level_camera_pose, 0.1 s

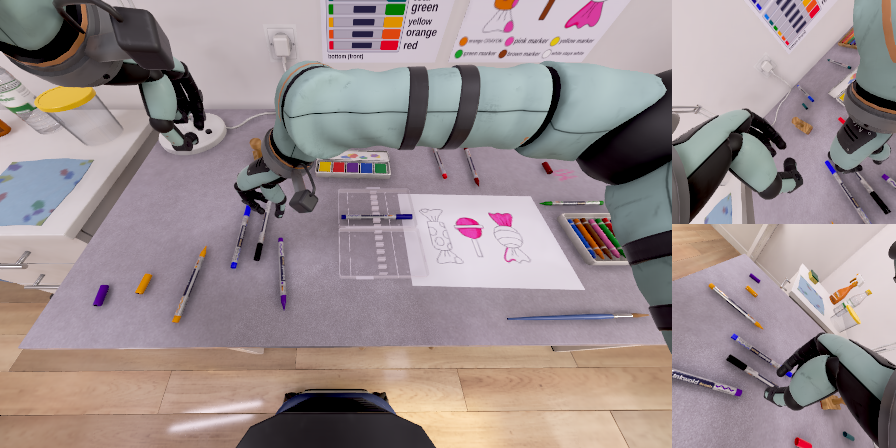R -112 303 224, 1 100 0, -98 1 21, 9, tips 13 24 105, 13 55 105, 5 37 62. L -168 171 237, 1 100 0, 6 0 -100, 7, tips 15 -25 90, 15 -53 91, 5 -37 62. Base. Head 0 33. Camera 386, 0 84 55, 100 0 0
R472576306501600500402501521009t500500500i500500500m500500500 L458543309501600500506500400007t500500500i500500500m500500500 B500500500 E500500

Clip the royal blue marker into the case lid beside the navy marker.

R457580306500600501400500503009 L447535308500600499506499400007m500500499
